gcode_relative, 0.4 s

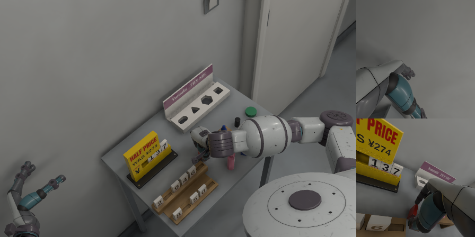R 650 -135 43, 5 -2 -100, 97 -22 5, 28, tips 21 24 153, 22 91 155, 8 54 93. L 721 392 374, 44 -90 0, -88 -43 22, 119, tips 21 13 152, 30 -130 154, 6 -130 154. Camera 3 323 1346, 51 -30 -80, -59 -80 -8

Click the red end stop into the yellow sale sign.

T1 G91 G1 X0.0 Y0.0 Z0.0 A0.0 B0.0 C0.0 S2.9
T1 M100 (thumb) 0.1 4.1 0.0
T1 M100 (index) 0.3 -6.8 -0.3
